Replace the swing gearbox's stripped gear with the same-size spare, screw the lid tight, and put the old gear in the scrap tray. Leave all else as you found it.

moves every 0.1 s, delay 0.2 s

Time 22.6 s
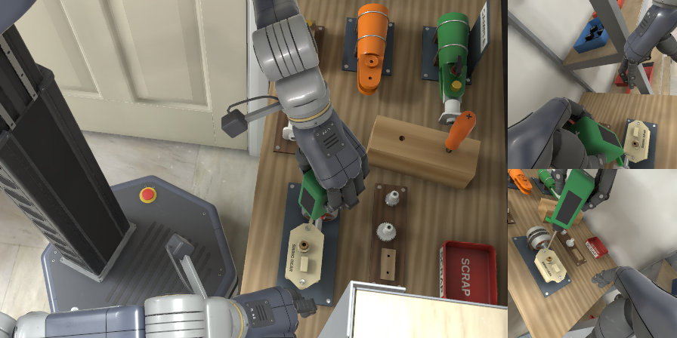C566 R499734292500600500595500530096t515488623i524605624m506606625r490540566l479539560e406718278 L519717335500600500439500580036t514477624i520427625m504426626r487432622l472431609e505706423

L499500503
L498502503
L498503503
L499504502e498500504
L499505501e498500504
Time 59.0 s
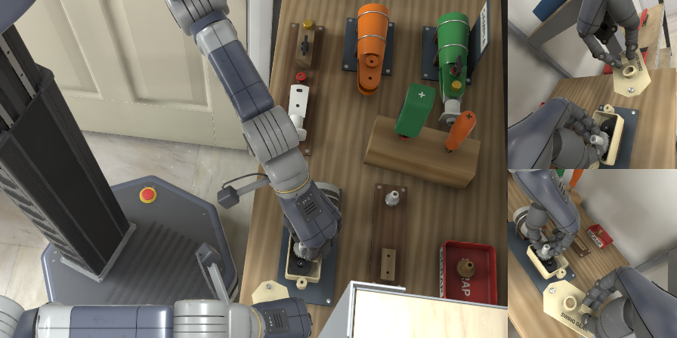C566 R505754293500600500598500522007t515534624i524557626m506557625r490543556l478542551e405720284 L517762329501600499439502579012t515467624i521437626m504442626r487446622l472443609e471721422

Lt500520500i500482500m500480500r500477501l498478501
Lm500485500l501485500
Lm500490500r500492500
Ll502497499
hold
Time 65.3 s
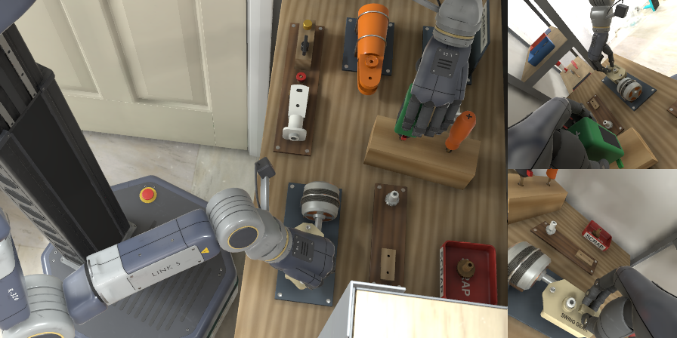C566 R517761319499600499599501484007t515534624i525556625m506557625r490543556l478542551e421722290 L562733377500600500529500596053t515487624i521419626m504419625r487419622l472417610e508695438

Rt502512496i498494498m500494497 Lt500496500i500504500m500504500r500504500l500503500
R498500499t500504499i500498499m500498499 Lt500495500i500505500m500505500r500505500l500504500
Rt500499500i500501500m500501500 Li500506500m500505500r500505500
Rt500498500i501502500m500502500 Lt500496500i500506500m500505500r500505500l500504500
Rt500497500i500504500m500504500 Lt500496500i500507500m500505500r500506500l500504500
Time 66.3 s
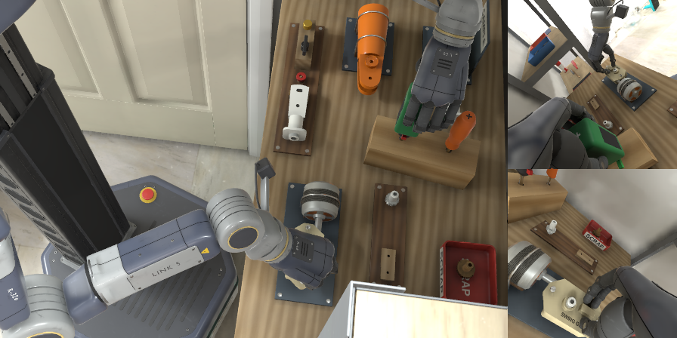C566 R517762319499600499599501484025t515525624i525564625m507566625r490542558l478541553e421722290 L562733377500600500529500596040t515483625i521429626m504429626r487431622l472426609e508695438

Rt500486500i497528497m499525499r500500503l500500503 Lt503468490m500508497
R499499500t500497500i498506500m500513499r500500502l500500502 Li499520494m500510497r500502500l500502500
R499498500t500502500i500495502m500502500r500500502
R499493499m500497500r500500502e505498494
R499486499m500497500r500500502l501500501 L498498499
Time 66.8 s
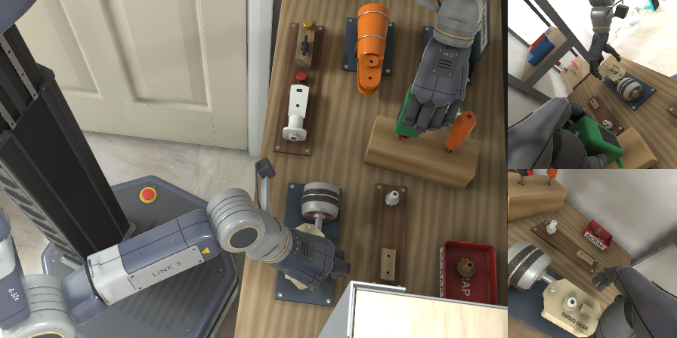C566 R517762319499600499599501484087t515498624i523601624m506598625r490541563l478540558e421722290 L562733377500600500529500596036t515479624i521428626m504427625r487434622l472432610e508695438

R499480501501501499500 L498497499
R500476504504501499500i500499500r500499501 L499494499
R503478508510500498500l500499501 L499485500
R505481511515500497500 L498475500
R506483513517501497500 L498464499
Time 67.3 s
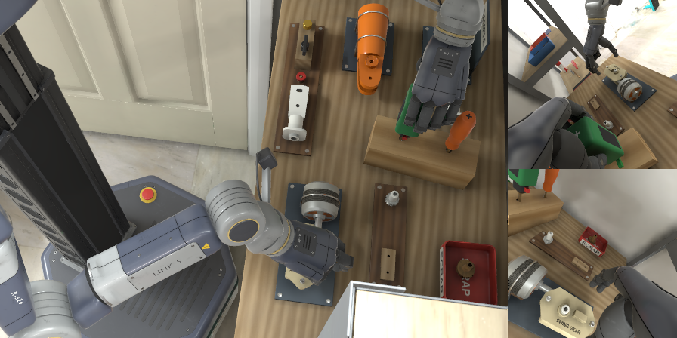C566 R518754320500600502599501483081t515499624i524595625m506595625r490541566l479540559e423721288 L562732377500600500529500596036t515479624i520428626m504428625r487434622l472433610e509695438

R506483514518501496500 L498458499e511483505
R507484515519501496500 L496463498500496500500e507486506
R507485515519501496500 L493472497500492500500
R506485515518501496500 L491483496500488500500
R506485514518501496500 L489491495500484500500
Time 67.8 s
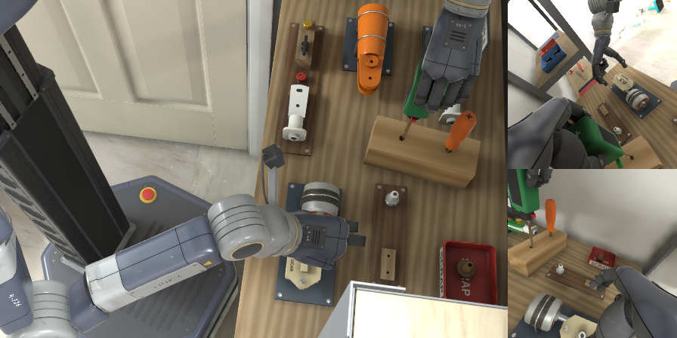C566 R523743330507593536598500482081t515499624i524595625m506595625r490540566l479539560e423721288 L562714377500600500525500597036t515479624i520428626m504428625r487434622l472433610e512689440

R507485515519501496500 L487496494500482500500
R507485515519501496500 L487498493500482500500
R506486515518501496500 L487499493500482500500t501470491i500520495
R506486515518501496500e500499499 L487499493500482500500e486510503
R506486516518501497500 L487498493500482500500e487509503
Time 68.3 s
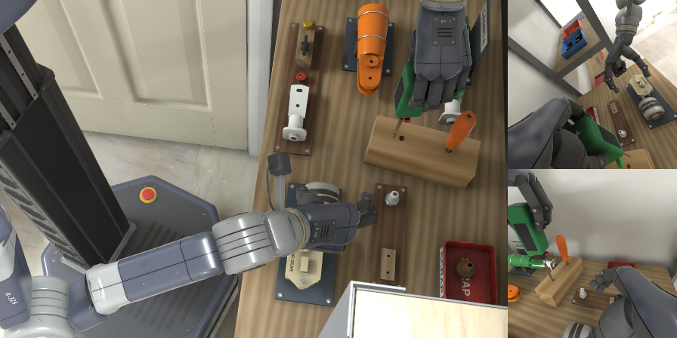C566 R527734340514574566598499480081t515499624i524595625m506595625r490540566l479539560e422721290 L556711374500600500494500600036t515479624i520428626m504428625r487434622l472433610e506694443

R507486515518501497500 L487498493500481500500e488510501
R505488512515501497500 L487498493500481500500
R503492509510501497500 L487498494500482500500
R500496505505500498500 L487499493500482500500
R499498501502500500500 L487499493500481500500
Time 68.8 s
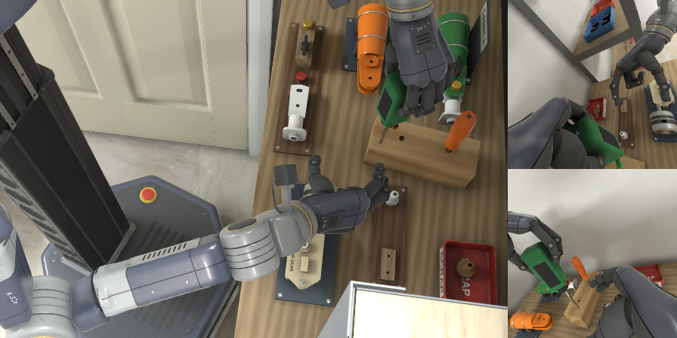C566 R532727348519550585598500478081t515499624i524595625m506595625r490540566l479539560e423721290 L550711370500600500460500591036t514479624i521428626m504427625r487434622l472433610e499700443

L487499493500481500500
L487499493501482500500
L487500493501482500500
L487501494500481500500
L487502494500481500500
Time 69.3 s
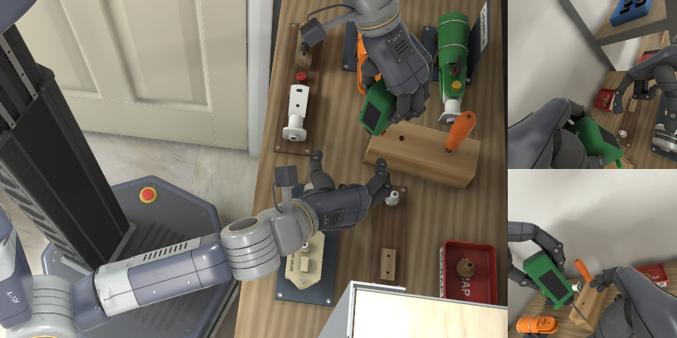C566 R532726349519547586598501478081t515499624i524595625m506595625r490540566l479539560e423722290 L543711367500600500430500572036t514479624i521428626m504427625r487435622l472433610e494705440

L487501493500482500500
L487501493500482500500e504504489
L487502494500482500500e506503488
L488501494500483500500e507503486
L489501494501485500500e508502486
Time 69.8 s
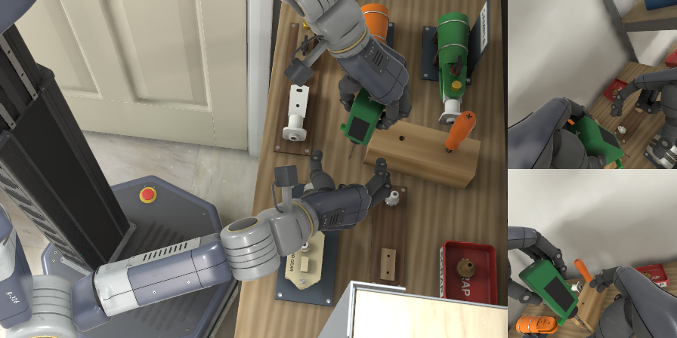C566 R532726349519547586598500478081t515499624i524595625m506595625r490540566l479539560e423721290 L537713363500600500410500543036t514479624i521428626m504427625r487435622l472433610e493709434

L492500496501489500500t504470490r500501499e507501489
R498500500 L494500498500493500500e504501493
Le503501497
L498499500500499500500
hold
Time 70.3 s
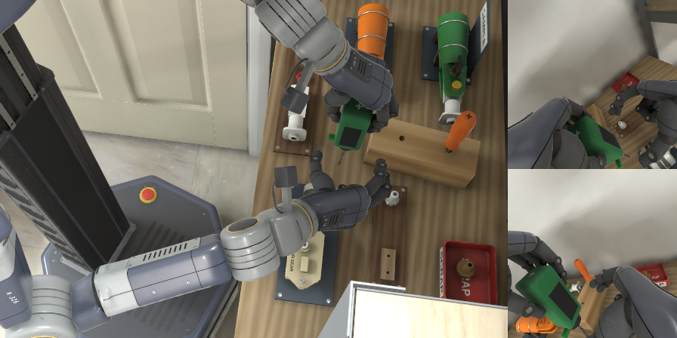C566 R532726349519547586598500478081t515499624i524595625m506595625r490540566l479539560e423721290 L533714361500600500402500522036t515479624i521428626m504427625r487435621l472433610e496711428

hold
hold
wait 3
R501505510
R503510520 Lt502470491i500521494
R504512526 L499499500
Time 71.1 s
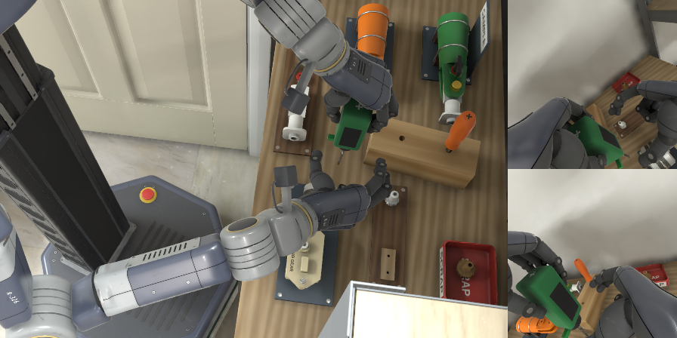C566 R532726349519547586598500478081t515499624i524595625m506595625r490540566l479539560e423722290 L533714361500600500402500522036t515479624i521428626m504427625r487435621l472433610e496711427

R504512524500500499500
R506508515
R507503505500500500500
R508500499
R509499497
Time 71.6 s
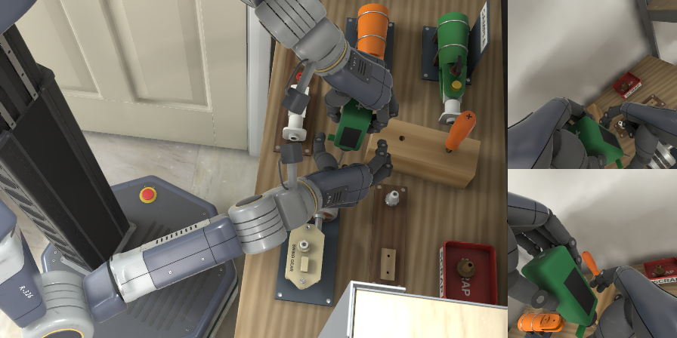C566 R535732360519547586598500479081t515499624i524595625m506595625r490540566l479539560e428721291 L533714361500600500402500522036t514479624i522428626m504427625r487435621l472433610e496711427

R507499497
R504499498t500505501 L497499500
R499499499
R495497497t500505501
R488493490
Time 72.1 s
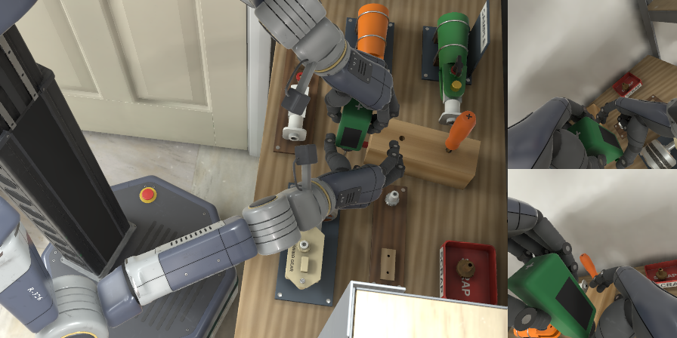C566 R539732360519547586598500479084t515496624i524595625m506595625r490540566l479539560e433719289 L534714361500600500402500522036t514479624i522428626m504427625r487435621l472433610e496711428

R481488482t500505501
R481485477t500502500
R486485476t500499500
R493491484
Rt500498500
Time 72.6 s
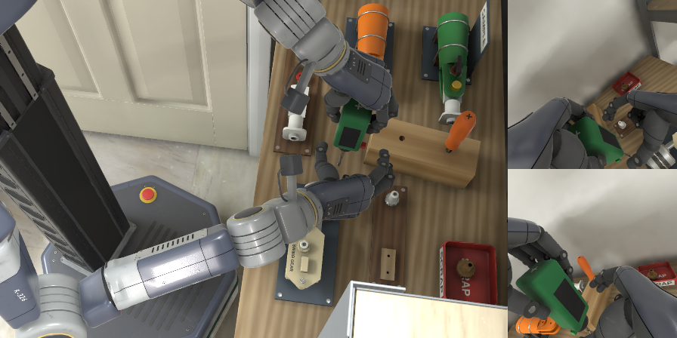C566 R533728353519547586598500478079t515501625i524595625m506595625r490540566l479539560e424721291 L533714361500600500402500522036t514479624i522428626m504427625r487435621l472433610e496711427

R499499500 Lt504470491
hold
hold
hold
hold
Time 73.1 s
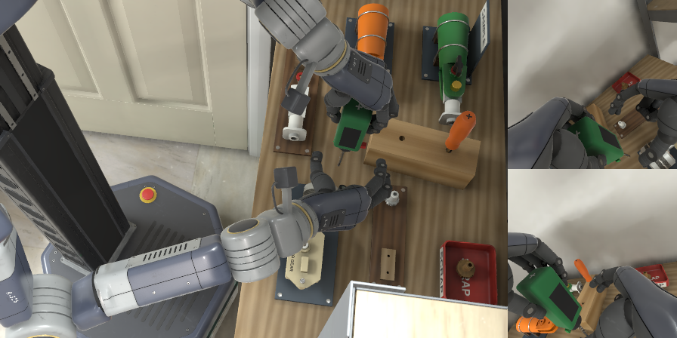C566 R532726349519547586598500479081t515499625i524595625m506595625r490540566l479539560e422722291 L533714361500600500402500522036t514479624i522428626m504427625r487435621l472433610e496711427

R498499500
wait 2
R492499499498499500500e495500499
R483499497495498499500e488502504
R470498494491496499500 L496498496500503500500
R458498491487494500500 L493497491500507500500
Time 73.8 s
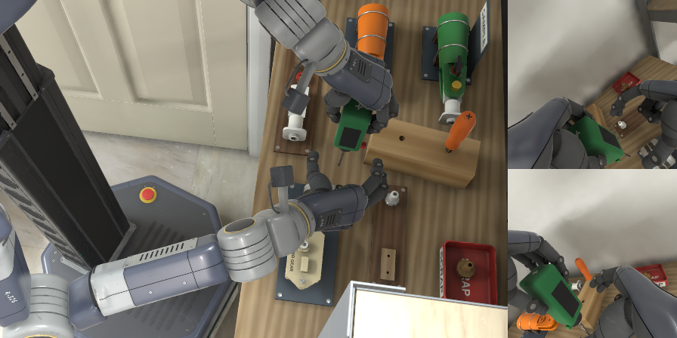C566 R530726348518549585598500480081t515499625i524595625m506595625r490540566l479539560e422722291 L533714361500600500402500522036t514479624i522428626m504427625r487435621l472433610e496711427

R455498487484493499500 L489496485500512500500
R459499483483492499500 L487495480499516500500
R469501477483492500500 L486495477499518500500
R480503471483492500500 L487496476500519499500e512494497
R488505466482492499500 L487496476500519500500e513494497
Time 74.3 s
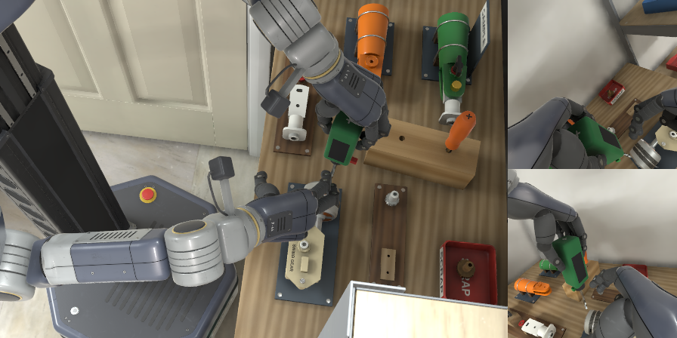C566 R509726341510570571599494491081t515499625i524595625m506595625r490540566l479539560e407724309 L529713354499600499409500541036t514479624i522428626m504427625r487435621l472433610e498710426

R492505463482492499500 L486495476499519500500e512494495
R493505463483492500500 L485495477499518500500e512494494
R493505464483492499500 L486496478499517500500
R493505465482493499500 L488501482499514500500
R493505465482493499500 L491507488499511500500t505470491
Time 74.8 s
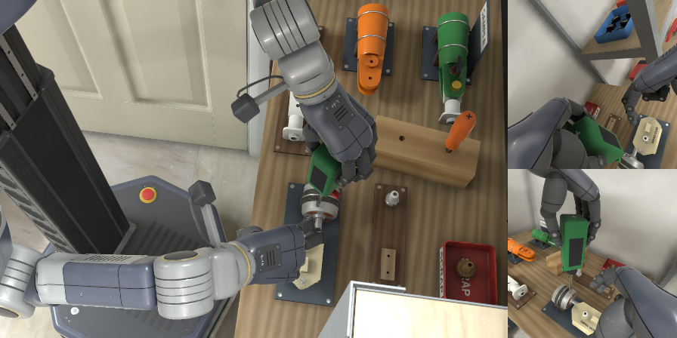C566 R504729321503589546599493508081t515499625i524595625m506595625r490540566l479539560e409724304 L522711341499600499429500571036t514479624i522428626m504427625r487435621l472433610e505707423

R493505465483492499500 L495510494500506500500
R493506466483493500500 L498510499
R494506467484494500500 L498505500
R494505471486494499500
R495503478489495499500
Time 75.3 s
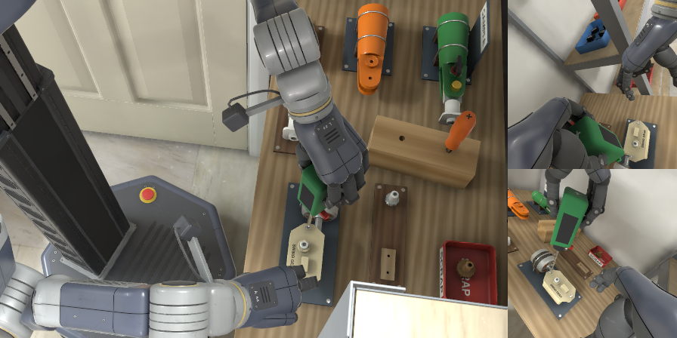C566 R500733302500598517597496522081t515499625i524595625m506595625r490540566l479539560e411723296 L519715336499600499439500579036t516479624i522428626m504428625r487435621l472433610e504708422

R496502488493497500500
R498501495
R499500499
hold
hold
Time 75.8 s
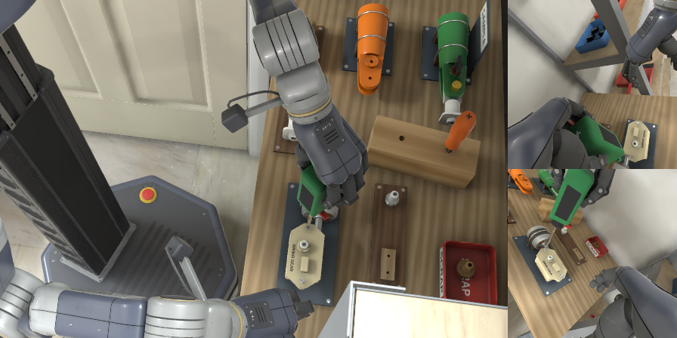C566 R499735291500600500595500530081t515499625i524595625m506595625r490540566l479539560e411723294 L519716336499600499439500579036t516479624i522428626m504428625r487435621l472433610e503708422

Lt502470491m501510497
hold
R499500501
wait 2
R499499501
hold
L499499500
L499501500
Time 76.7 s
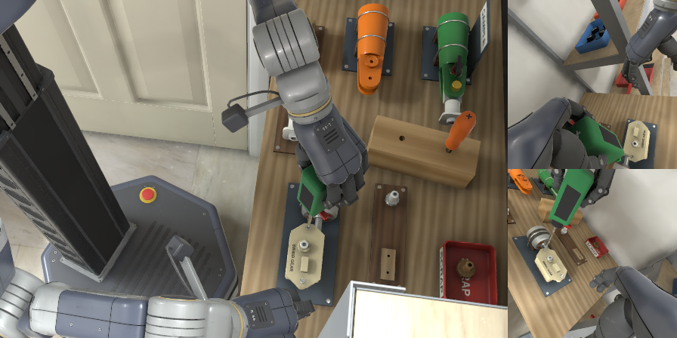C566 R499735291500600500595500530081t515499625i524595625m506595625r490540566l479539560e411723294 L519716336499600499439500579036t515479624i522428626m505427625r487435621l472433610e503708422

L499503500
L499504501
L499505501
L499506500
L499506500
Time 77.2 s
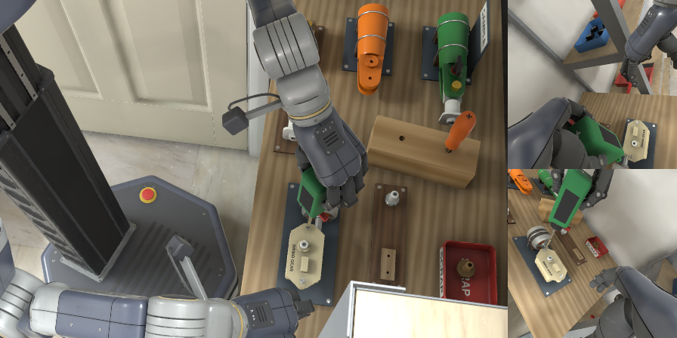C566 R499735291500600500595500530081t515499625i524595625m506595625r490540566l479539560e411723294 L519718336499600499439501579036t515479624i522428626m505427625r487435621l472433610e502709423

L499505501
L498506501
hold
hold
hold
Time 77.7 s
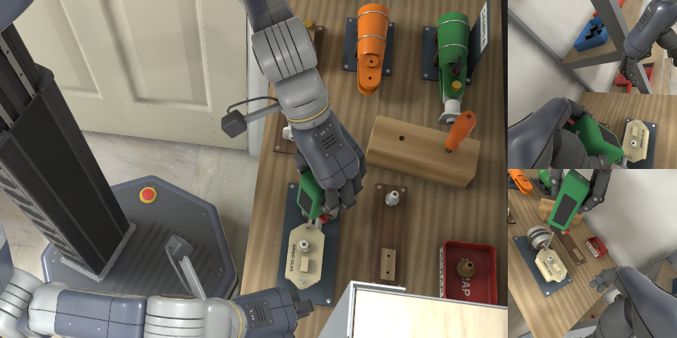C566 R499735292500600500595500530081t515499625i524595625m506595625r490540566l479539560e411723294 L519719336500600498439501579036t515479624i522428626m505428625r487435621l472433610e499710424

hold
hold
hold
hold
hold
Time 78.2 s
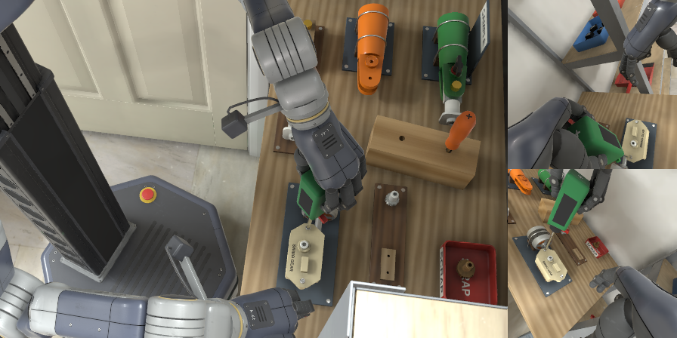C566 R499735292500600500595500530081t515499625i524595625m506595625r490540566l479539560e411723294 L519720336500600498439501579036t515479624i522428626m505428625r487435621l472433610e499710424

hold
L500506501
hold
L499506501
hold
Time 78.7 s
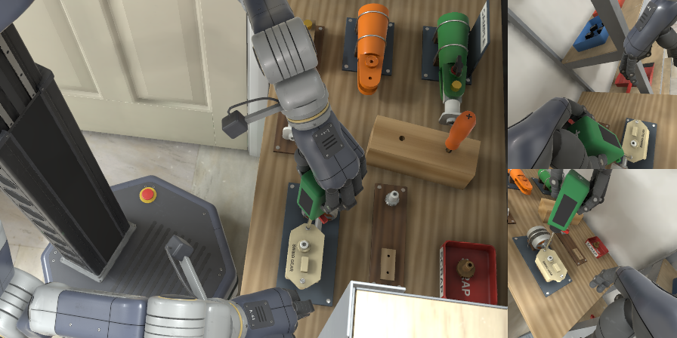C566 R499735291500600500595500530081t515499625i524595625m506595625r490540566l479539560e411723294 L519720336500600498439501579036t515479624i522428626m505428625r487435621l472433610e499710424

hold
L499506500
hold
L499506501
hold
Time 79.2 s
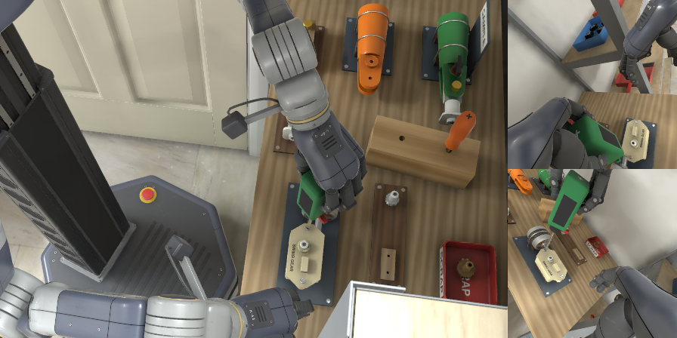C566 R499735292500600500595500530081t515499625i524595625m506595625r490540566l479539560e411723294 L519720336500600498439501579036t515479624i522428626m505428625r487435621l472433610e499710424

hold
hold
hold
L499506501
hold
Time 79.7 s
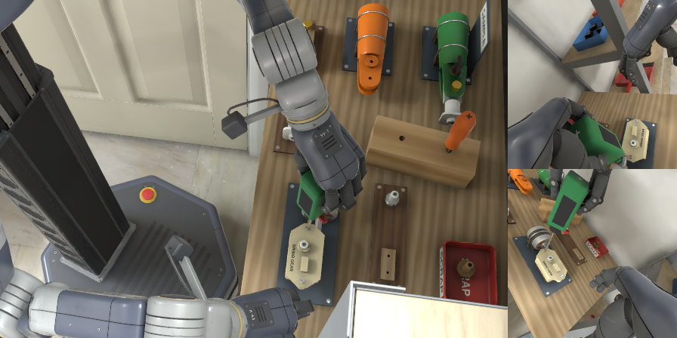C566 R499735292500600500595500530081t515499625i524595625m506595625r490540566l479539560e411723294 L519720336500600498439501579036t515479624i522428626m505428625r487435621l472433610e499710424

L499506500
hold
L499506501
L499506501
hold
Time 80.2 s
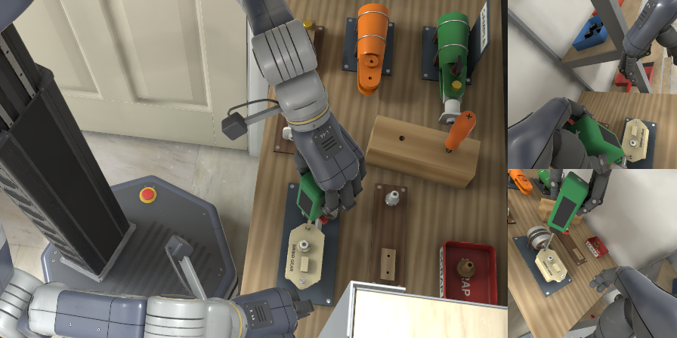C566 R499735292500600500595500530081t515499625i524595625m506595625r490540566l479539560e411723294 L519721336500600498439501579036t517479624i522428626m505428625r487435621l472433610e499711424

Lt495470491i499521494m500506498
Lt491469491m500504499
Lt488469490
L498505499t482470491
Lt480471490i503522494
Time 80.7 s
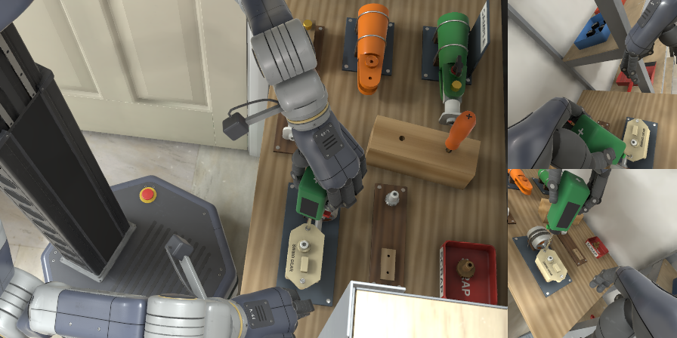C566 R499735292500600500595500530081t515499625i524595625m506595625r490540566l479539560e411723294 L519721336500600498437501578033t530478624i518428625m504433624r487435621l472433610e498711424

Lt480471490m501504499
hold
Lt482472490i502524493
hold
hold
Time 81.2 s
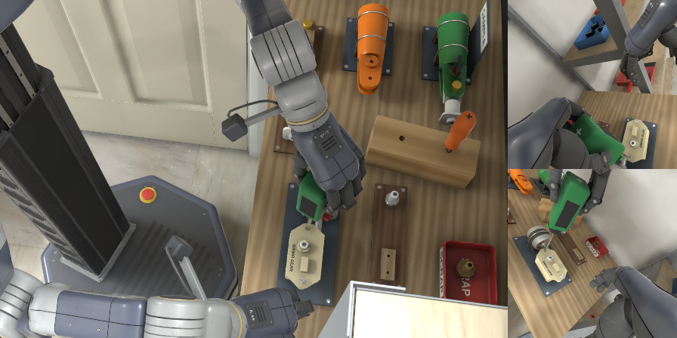C566 R499735291500600500595500530081t515499625i524595625m506595625r490540566l479539560e411723294 L519721336499600498438501578035t522478624i519426626m504430625r487435621l472433610e498711424

Lt486471490i502523494m501507498
Li502522494r501504499
hold
hold
L499506501i500520495
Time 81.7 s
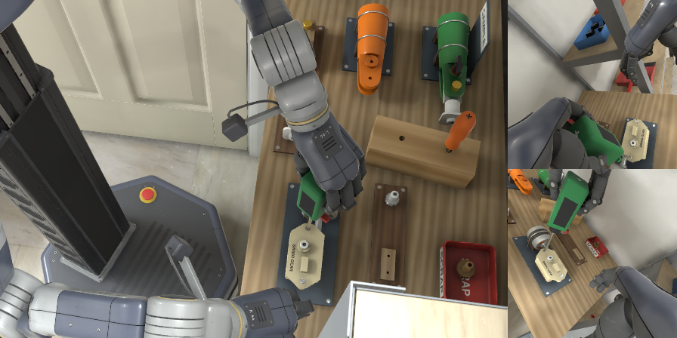C566 R499735291500600500595500530081t515499625i524595625m506595625r490540566l479539560e411723294 L519721336500600498438501578036t515479624i521428625m505429625r487435621l472433610e498711424

L499507501
Lt494470491
hold
hold
Lt497469491i499517496m499508498
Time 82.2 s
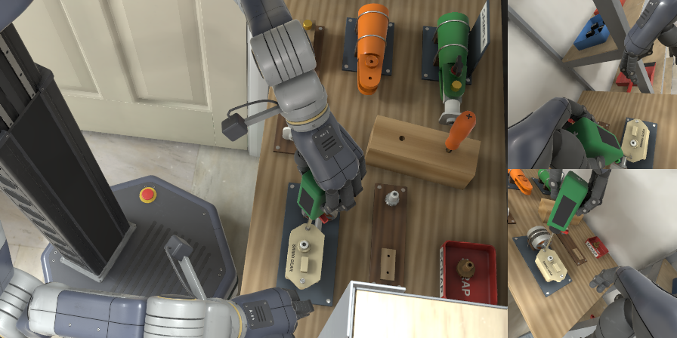C566 R499735292500600500595500530081t515499625i524595625m506595625r490540566l479539560e411723294 L519721336500600498438502578036t511480624i522429625m506429625r487434622l472433610e498711424

hold
Lt499469491
hold
Lt501469491
hold
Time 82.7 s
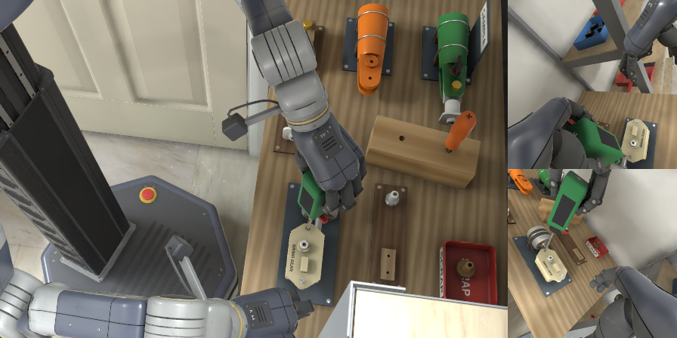C566 R499735291500600500595500530081t515499625i524595625m506595625r490540566l479539560e411723294 L519721336500600498438502579036t510480624i522430625m505428625r487434622l472433610e498711424

hold
Lt502469491
hold
Lt503469491
hold
hold
Lt504469491
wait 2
L499504501t505469491m499508498r500505498
L499502501501499501500
L499499500500497500500
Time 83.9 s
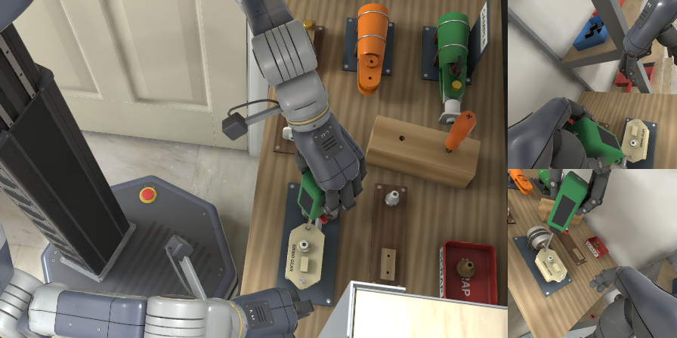C566 R499735291500600500595500530081t515499625i524595625m506595625r490540566l479539560e411723294 L519721336500600498439501579036t512480624i522429626m505428625r487435622l472433610e498711424

L498495500500494500500
L498494501500493500500t505469491i499519495m499509497r501501500e506498495
L498494501500495500500
L498497501500497500500
hold
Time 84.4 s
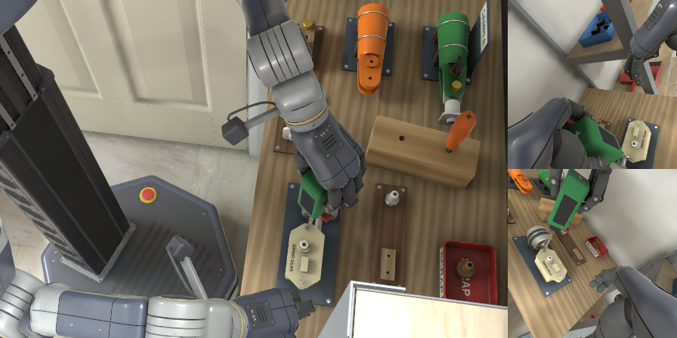C566 R499735291500600500595500530081t515499625i524595625m506595625r490540566l479539560e411723294 L519719336499600498432501574036t513480624i522429626m505428625r487438620l472433610e499711422

L499499500
hold
Lt505469491
hold
L498495501
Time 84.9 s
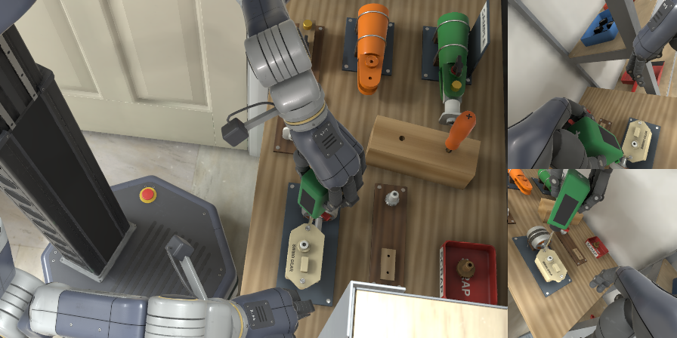C566 R499735291500600500595500530081t515499625i524595625m506595625r490540566l479539560e411723294 L519719336499600498431501573036t513480624i522429626m505428625r487438621l472433610e500711422

L498492500
L498487495
L498484488500501500500
L496487474500503500500
L494492461500505500500
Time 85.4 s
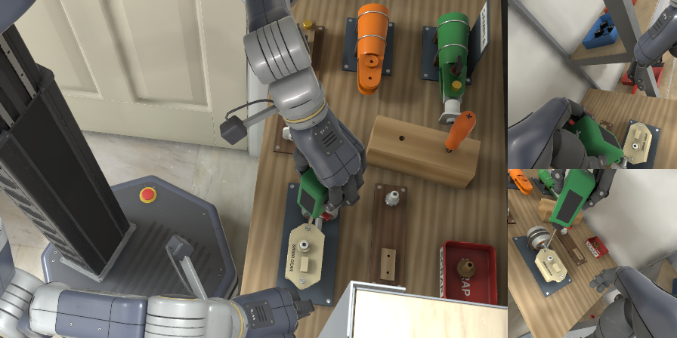C566 R499735292500600500595500530081t515499625i524595625m506595625r490540566l479539560e411723294 L519715334499600498431501573036t515479624i522428626m505428625r488438621l472433610e503709420

L493497456499506500500
L493502460498506500500e513490473
L495505474499504500500e507494484
L497506490e500500495
L499504499499500500500e498502501
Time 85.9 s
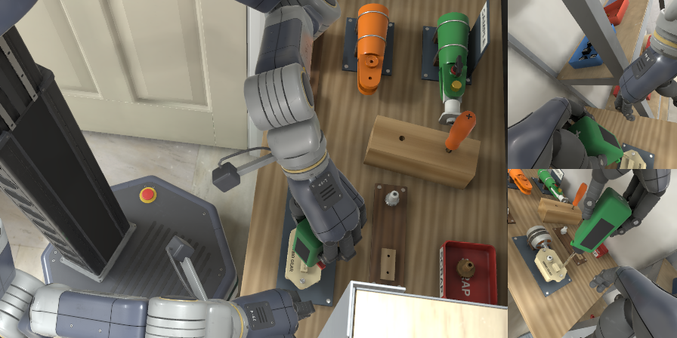C566 R499735291500600500595500530081t515499625i524595625m506595625r490540566l479539560e411723294 L516714314498600498439501579036t515479624i522428626m505428625r488438621l472433610e514703404

hold
hold
hold
Lt505469491i499520494r500499500
hold
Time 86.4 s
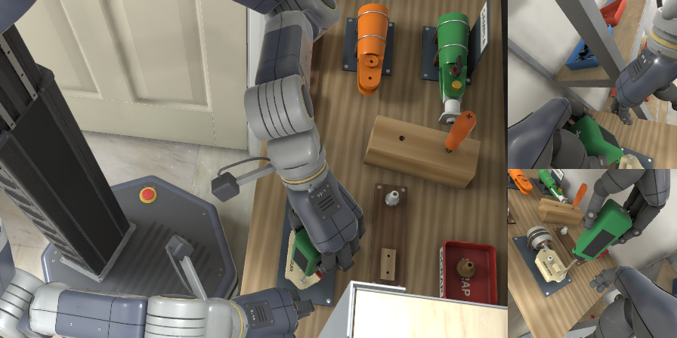C566 R499735292500600500595500530081t515499625i524595625m506595625r490540566l479539560e411723294 L516716312498600497439501579036t515479624i522428626m505428625r488438621l472433610e514703402

hold
Lr500501500
hold
hold
L498499500t503470491i499521494r500499501
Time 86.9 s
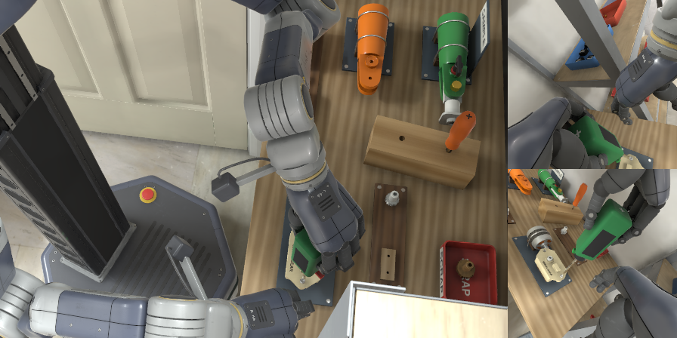C566 R499735291500600500595500530081t515499625i524595625m506595625r490540566l479539560e411723294 L516716312498600497439501579036t516479624i522428626m504428625r487438620l472433610e514703402

L498501500
L498504500r500498501
L498505501r500497500
L498505501
L499505501
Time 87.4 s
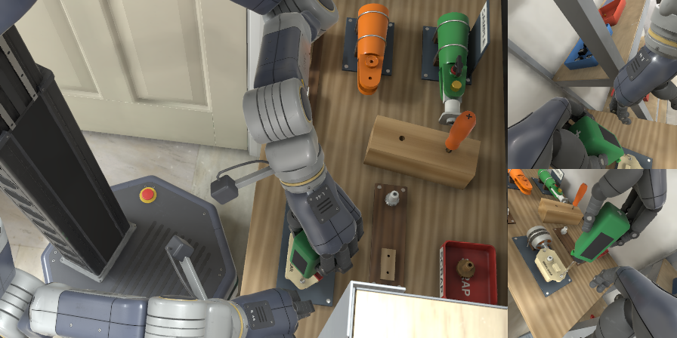C566 R499735291500600500595500530081t515499625i524595625m506595625r490540566l479539560e411723294 L515717312498600497439501579036t516479624i522428626m504428625r487438621l472433610e513704402

L499506501t502470491r500501500
L499506501
L499507501
hold
L499507501
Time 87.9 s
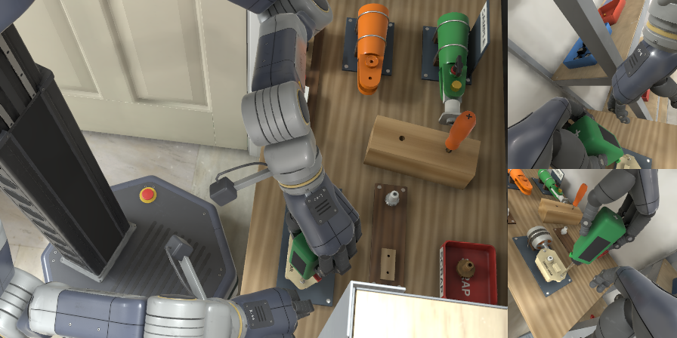C566 R499735292500600500595500530081t515499625i524595625m506595625r490540566l479539560e411723294 L515719312498600496439502579036t516479624i522428626m504428625r487438621l472433610e512705404

Lr500499500
L499507501
hold
hold
L499505501
